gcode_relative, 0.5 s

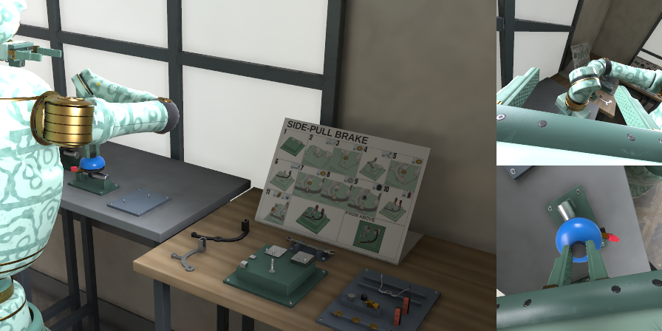R 442 -17 949, 0 1 -100, -91 42 0, 21. L 451 120 1223, 20 -98 -7, -97 -20 12, 110. Base. Camera -1049 -1130 1647, 86 35 -37, 39 -92 2

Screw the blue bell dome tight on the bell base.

T1 G91 G1 X0.0 Y-0.8 Z-0.2 A0.3 B-0.1 C-0.2 S36.0
M100 (base) 0.1 -0.2 -0.1
